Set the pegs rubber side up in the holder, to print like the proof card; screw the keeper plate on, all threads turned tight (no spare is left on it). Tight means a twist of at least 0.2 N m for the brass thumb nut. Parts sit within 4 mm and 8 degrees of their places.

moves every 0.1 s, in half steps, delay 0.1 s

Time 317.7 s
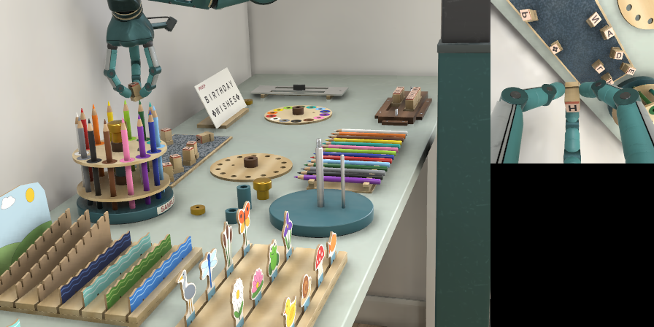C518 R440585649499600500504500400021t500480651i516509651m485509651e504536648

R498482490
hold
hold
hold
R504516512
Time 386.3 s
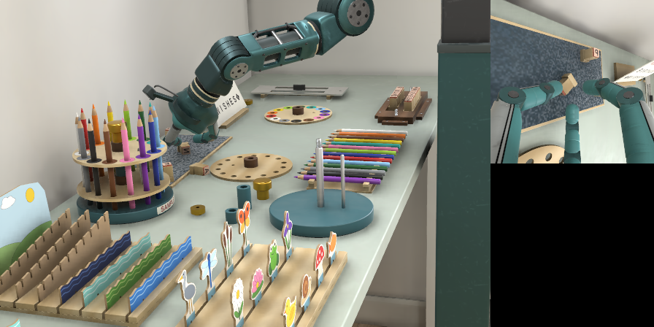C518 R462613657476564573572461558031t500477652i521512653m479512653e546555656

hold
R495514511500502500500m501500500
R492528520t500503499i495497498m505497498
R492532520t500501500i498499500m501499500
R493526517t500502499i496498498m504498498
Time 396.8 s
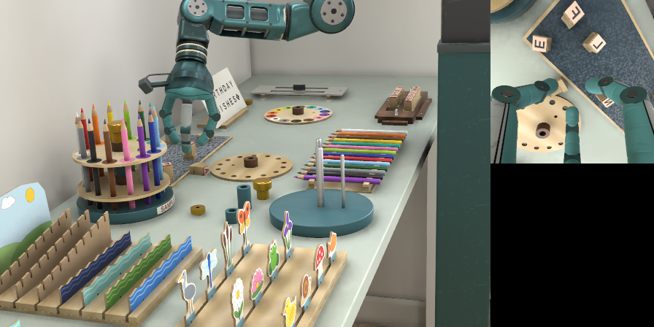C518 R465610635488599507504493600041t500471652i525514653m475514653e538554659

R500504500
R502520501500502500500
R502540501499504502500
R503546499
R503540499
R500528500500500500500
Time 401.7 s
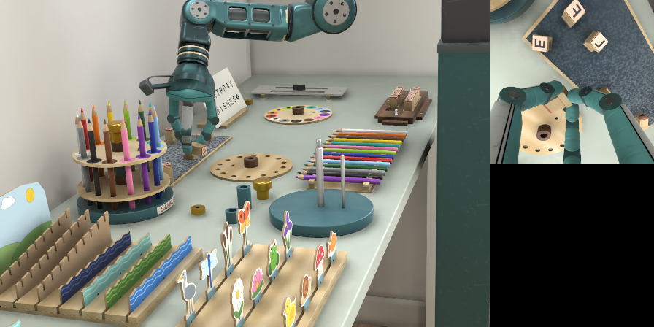C518 R466610635488599508505493600013t500477652i502501650m484509652e539554659

R489496515514464523500m506495497
R500498515518448525500m506495497
R518498518520438524500m506495497
R531498524521432522500m506495497
R538498529522428516500i499498499m506495497
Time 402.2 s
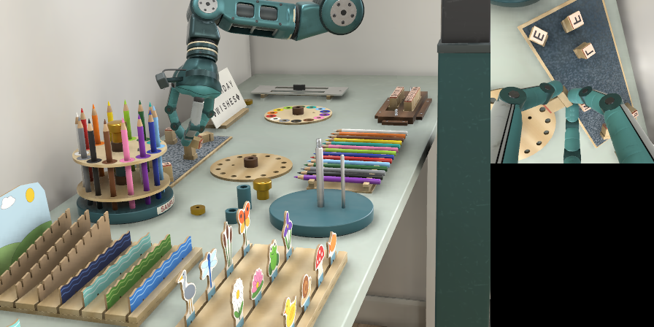C518 R463608639469594512478481596013t500477652i502501650m484509652e544555660

R538498529522428509500i498498499m507494497
R535500530524428506500t500508497i497497498m508493496
R533502531525428502500i496497497m509493495
R532502533525428502500t500509496i496497497m509492495
R532502533526428504500i496497497m509492494
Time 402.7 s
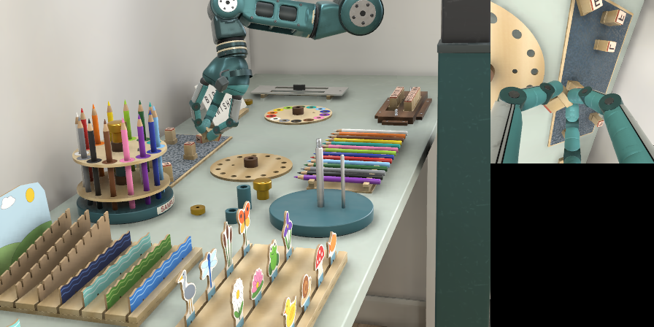C518 R473607646453588503429460559013t500477652i502501650m484509652e553556661

R532504533527430507500i497497498m509492495
R530504532529430508500i497497498m509492495
R527504533528430505500i497497498m509492495
R526504532529428499500i497497498m509492495
R526506532529428493500i497497498m509492495
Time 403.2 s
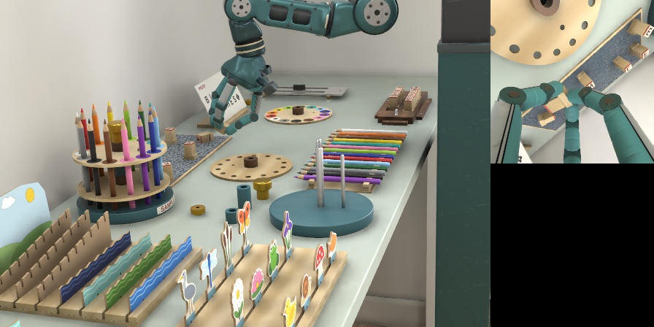C518 R481608655450586492415449488012t500478652i502501649m484509652e561556662

R526504532528428490500i497497498m509492495
R524506532526430494500i497497497m509492495
R523506529526428500500i497497497m509492495
R521508528523426501500i497497498m509492495
R519508527522426498500i497497498m509492495
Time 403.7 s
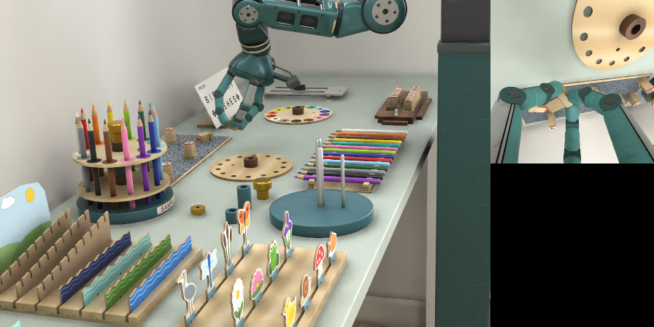C518 R487610663461591486436462433012t500478652i502501649m484509652e565556662

R517508527522426494500i497497498m509492495
R513508525522428490500i497497498m509492495
R510508524520428484500i497497498m509492495
R509510521519430480500i497497498m509492495
R510512517521432476500i497497498m509492495
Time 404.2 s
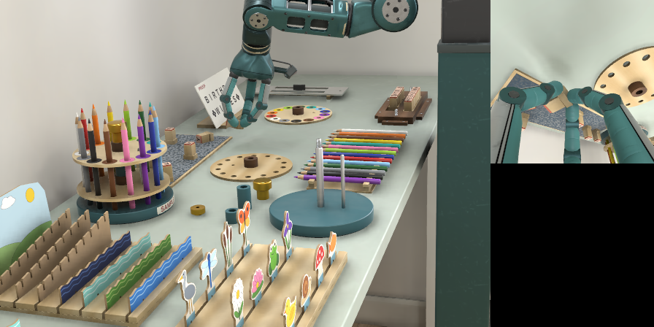C518 R492612670477596482491480402012t500478652i502501649m484509652e570555662

R513512516522434474500i497497498m508492495
R523512518519444475500i497497498m508491495
R532510522516460476500i497497498m508491495
R533506520514474482500t500507497i499498499m507492496
R524506514510484487500t500506498i501499500m505494497
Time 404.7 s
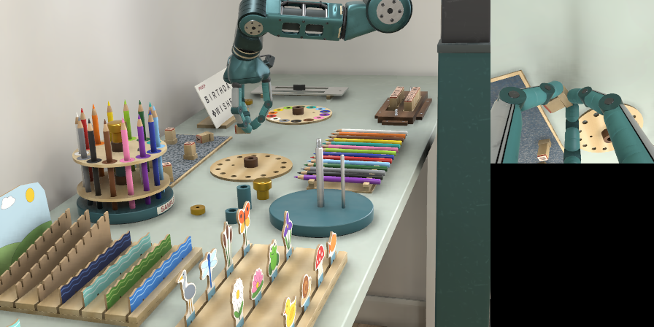C518 R498615676508600495545492411012t500478652i502501650m484509652e567555662

R514516508505492493500i501499500m505493497
R506528502t500507497i501499500m505493497
R500530500i500499500m505493497
R498522499i500498499m505493497
R500510500i499498499m506493496
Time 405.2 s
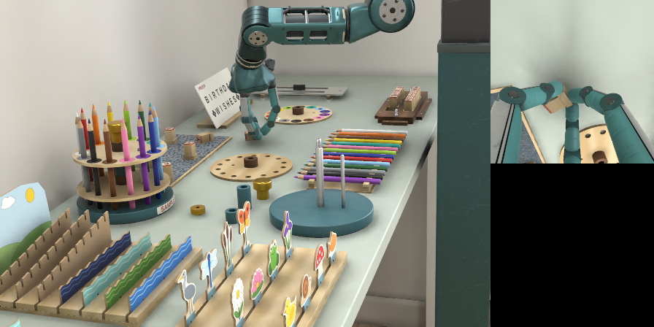C518 R502620678514599501552493415013t500477652i503502650m484509652e568555662

Ri499498499m506493496
Ri499498499m507493496
R500500500t500507497i499498499m507493496
Rt500506498i499498499m505494497
Rt500502499i500499500m502498499
Rt500499500i501500500m499500500
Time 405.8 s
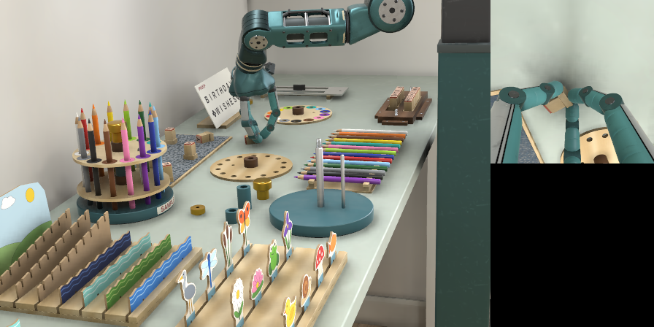C518 R502621678514599501551493414013t500477652i502501650m484510652e568555662

Rt500499500i501501500m499501500
Rt500498500i502501500m498501500
Rt500498500i503502500m498501500
Rt500494500i508504501m495503500
Rt500494500i514508502m495503500
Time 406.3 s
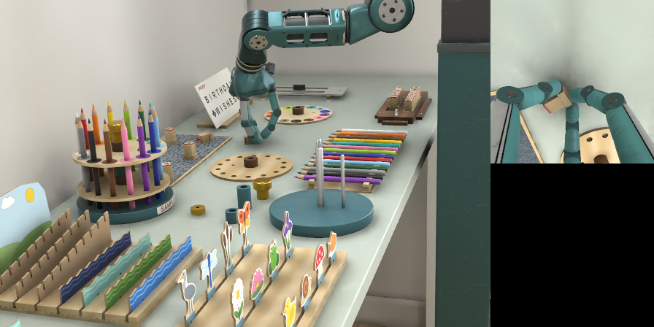C518 R502621678514599501551493414019t500474652i505503650m481511652e568555662

Rt500496500i517510502
Rt500500501i514508502
Rt500503500
hold
hold
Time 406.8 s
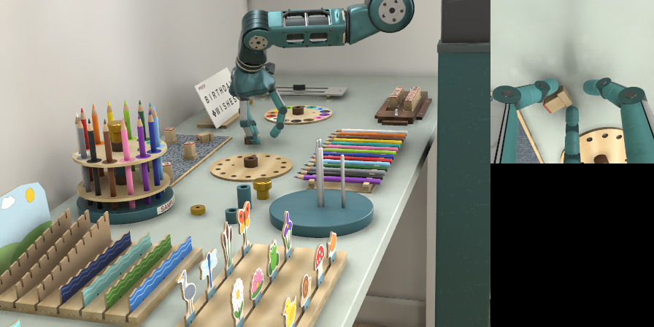C518 R502621678514599501551493414038t500472652i523513652m476514652e568555662

R500490500
R500480500
R500470500
R498468499499500497500
R492474499500500489500
R485482500501498477500
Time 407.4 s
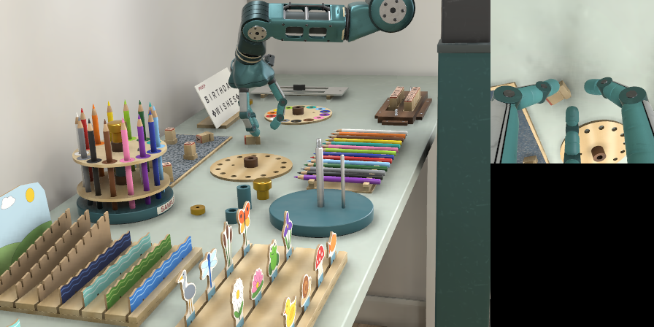C518 R502616678514599501551493414038t500472652i523513652m476514652e568555662

R474490500503498462500
R464496498501498451500
R458498498502498444500
R460502498502498442500
R466504499502498449500
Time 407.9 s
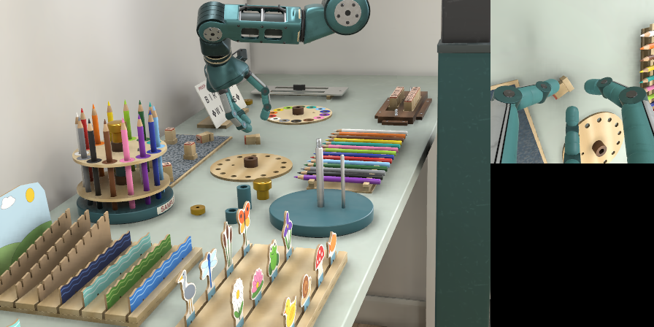C518 R497613678543590502548479415038t500472652i523513652m476514652e543555662

R472506499501498455500
R480510500500498468500
R487510499500500478500
R496508498501500487500
hold
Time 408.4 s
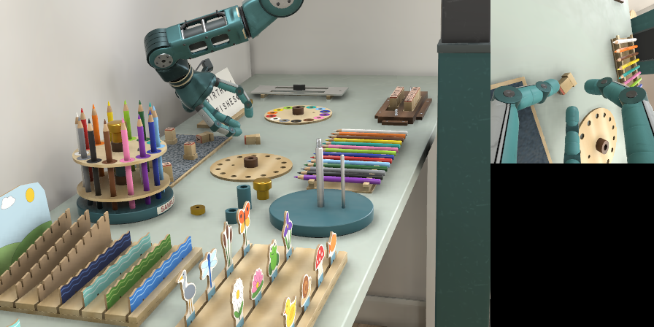C518 R489614678575566504537462415038t500472652i523513652m476514652e513544661

hold
hold
hold
R512516503t500501500i499499500m501499500
R522532505499502502500t500504500i496498500m504498500
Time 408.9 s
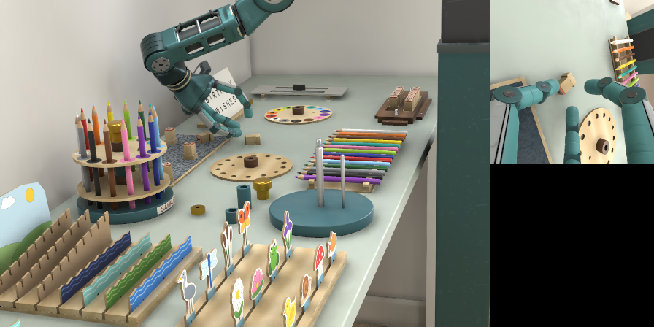C518 R489615678577564504537462415038t500472652i523513652m476514652e511542661

R524536504
R516526502t500502500i499500500m501499500
R508514501t500503499i496497498m504497498
Rt500502500i499500500m501499500
Rt500502499i497498499m503498499
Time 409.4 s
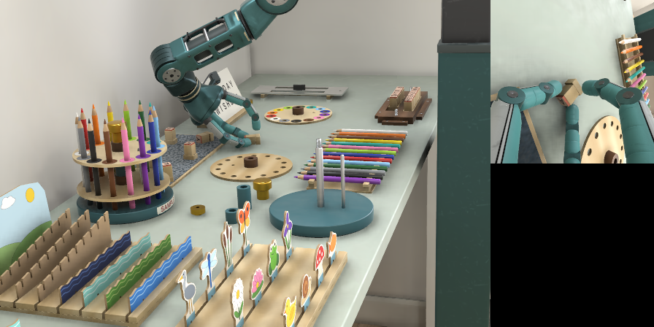C518 R494621678576564503536462415030t500476652i520512652m480512652e513543662

Rt500504499i494497498m506497498
Rt500505498i493496497m507496497
Rt500506498i492495497m508495497
Rt500506498i494496497m507496497
Rt500505498
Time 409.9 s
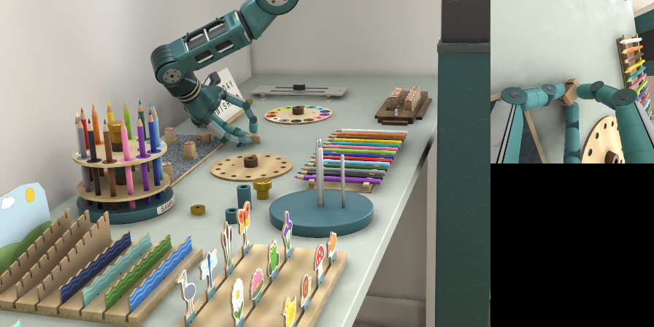C518 R494621678576565503536462415017t500481651i512507649m485508650e513543662

Rt500506498i497498499
Rm506496497
hold
Rt500506498m507496497
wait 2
R500496500
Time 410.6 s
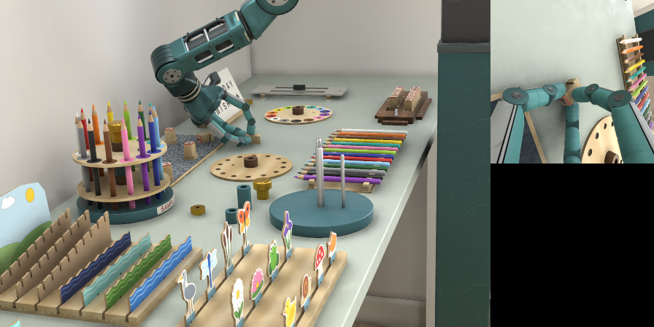C518 R494621678576565503536462415012t500482651i508504647m486508650e513543662

R500492500t500507498i499499500
R500488500
R502486501
R502490501
hold
